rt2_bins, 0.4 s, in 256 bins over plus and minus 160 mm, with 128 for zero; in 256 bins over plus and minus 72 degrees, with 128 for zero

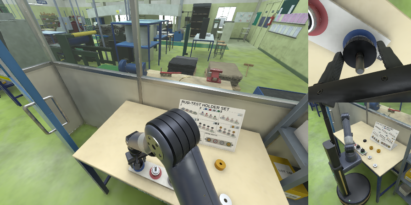R 286 392 56, -1 0 -100, -76 65 1, 65. Base. Camera 21 187 753, 74 29 -61, 37 -93 0

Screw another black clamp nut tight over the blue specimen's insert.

0 128 128 128 128 128 129 148 128 128 128
